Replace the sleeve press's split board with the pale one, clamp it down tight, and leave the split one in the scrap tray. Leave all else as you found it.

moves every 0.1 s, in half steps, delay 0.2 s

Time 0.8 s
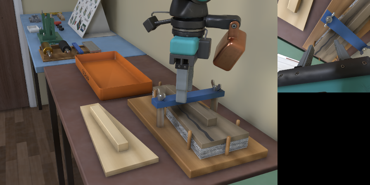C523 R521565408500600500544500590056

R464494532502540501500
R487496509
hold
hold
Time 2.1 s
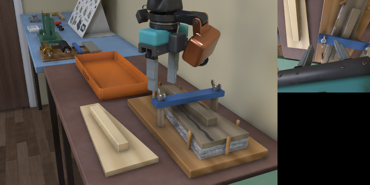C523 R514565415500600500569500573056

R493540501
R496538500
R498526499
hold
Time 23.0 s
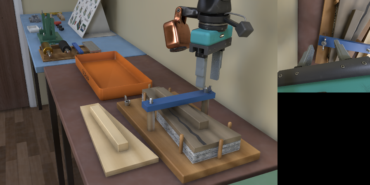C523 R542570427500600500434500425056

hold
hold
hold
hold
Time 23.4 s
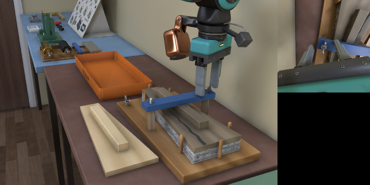C523 R542572427500600500434500425056

R498496499500500500460
R498496499500500500460
R498498499500500500460
R499498497501500498478
hold
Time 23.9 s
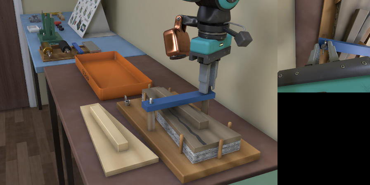C523 R541572427499600500434499425016

hold
R499498497500478500500
R499498497500440500500
R499498497500402500500
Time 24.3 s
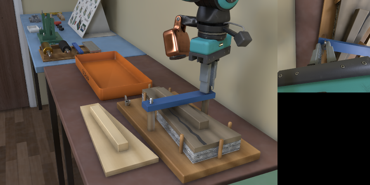C523 R541572427500600500436500423014

R499498497500384500500
R499498497500380500500
R499498497500380500500
R499498497500402500500
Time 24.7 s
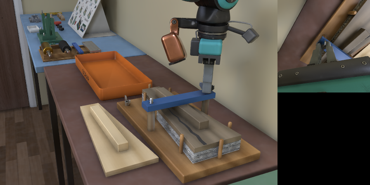C523 R541572427500600500494500400014

R499498497500440500500
hold
hold
hold
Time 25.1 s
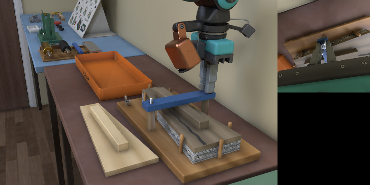C523 R541572427500600500537500407014

R499498497500500500540
R499498497500500500540
R499498497500500500528
hold
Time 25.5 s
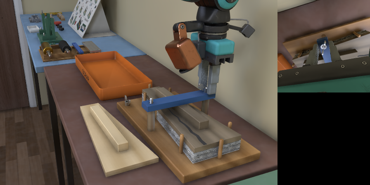C523 R542572427500600500538500407050

R496496494
R487492481500506500500
R476488465500510500500
R473488457500514500500
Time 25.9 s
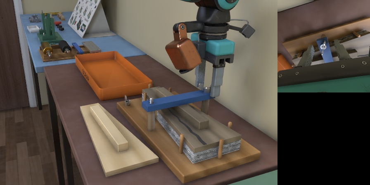C523 R541572426500600500537500407056

R479492460500514500500
R489496462500516500500
R498498462500516500500
R507498461500516500500
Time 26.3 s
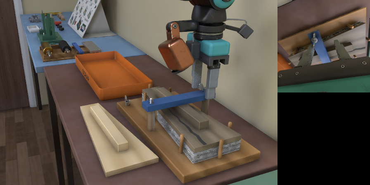C523 R537571420500600500529500404057

R515496467500514500500
R525496478500514500500
R534496489500514500500
R540498498500516500500
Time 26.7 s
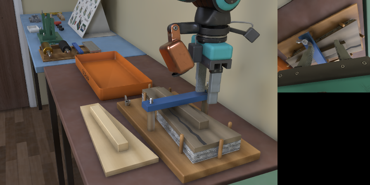C523 R540571414500600500520500402057

R541498506498516499500
R536498512498516499500
R527498519500516500500
R512498527501516498500
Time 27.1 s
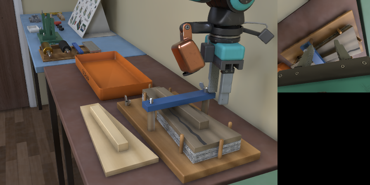C523 R547571415500600500510500401056

R502498534501516498500
R492496536501514498500
R485496533500514500500
R473496525500516500500
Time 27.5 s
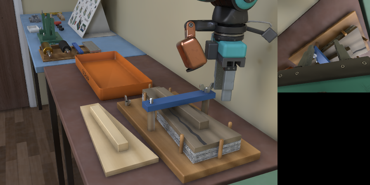C523 R548571420500600500501500400056

R461496518500516500500
R451496511500516500500
R447496505502514501500
R449498497502514501500
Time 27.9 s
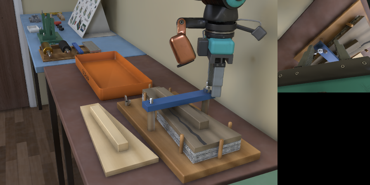C523 R543571424500600499491499400056

R457498489502514501500
R466498478500516500500
R476496470500516500500
R484496462500514500500
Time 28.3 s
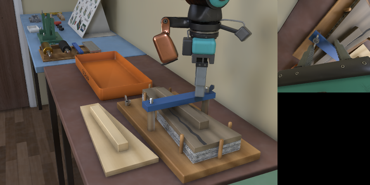C523 R535571423500600500483500402057

R493496462500514500500
R505496465500514500500
R518498471500516500500
R530498476500516500500
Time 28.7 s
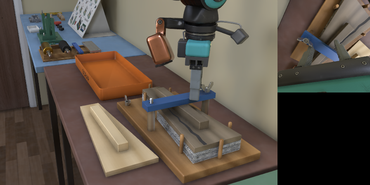C523 R533571417500600500474500403057

R539498482500516500500
R540498490500514500500
R537498495500516500500
R529496509500516500500
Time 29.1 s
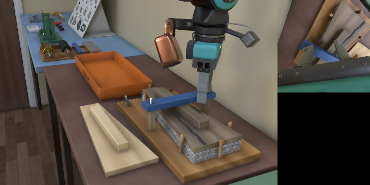C523 R539571414500600500465500406056

R521496521500516500500
R514496533498514499500
R508496536498514499500
R497498536501514498500
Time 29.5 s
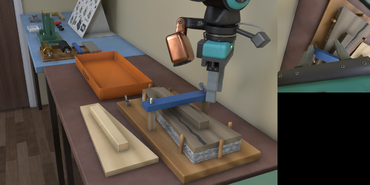C523 R544571417500600500456500410056

R484498535501516498500
R468498532501516498500
R458496529500516500500
R454496523502514501500
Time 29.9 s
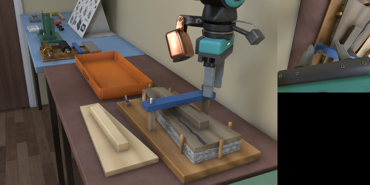C523 R542571423500600499448500415056

R455496517502514501500
R459498503502514501500
R464498492500514500500
R475496488500510500500
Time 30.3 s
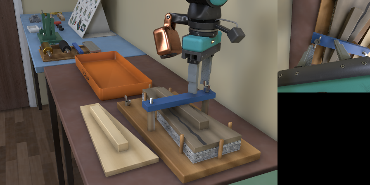C523 R535571427500600500441500420057

hold
hold
hold
R491498487500504500500
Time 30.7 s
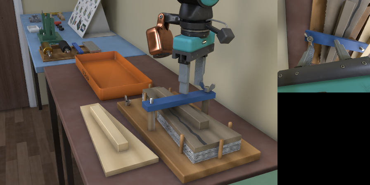C523 R532571426500600500437500422057

R484496477500510500500
R484496468500514500500
R493496466500516500500
R509498465500516500500
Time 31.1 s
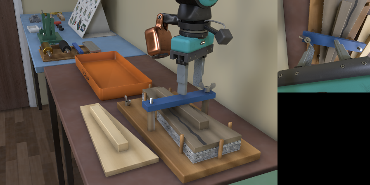C523 R530570423500600500434500425057

R521498463500516500500
R529498465500516500500
R530498472500516500500
R531496485500516500500
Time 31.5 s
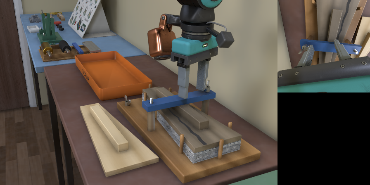C523 R532570417500600500427500432056

R531496499500516500500
R529498513500514500500
R529498524500514500500
R519498531500514500500
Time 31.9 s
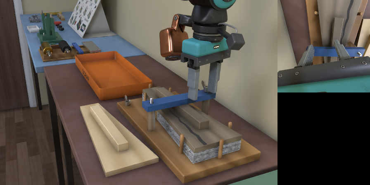C523 R538570416500600500421500439056

R510498535500516500500
R495496540501516498500
R484496541501516498500
R474496543501514498500
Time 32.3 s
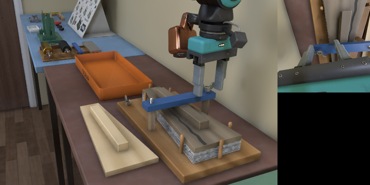C523 R541570422499600500415499447056

R470496541500514500500
R466498531500514500500
R466498517500516500500
R462498502500516500500
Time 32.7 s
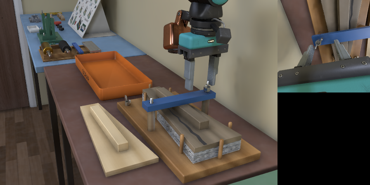C523 R536570430500600499411500454057

R460496491502516501500
R464496482502514501500
R471496476502514501500
R485496469500514500500
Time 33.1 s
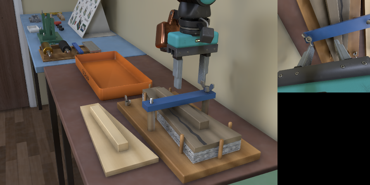C523 R530570429500600500407500463057

R498496462500516500500
R509496456500516500500
R514496456500516500500
R518496464500514500500
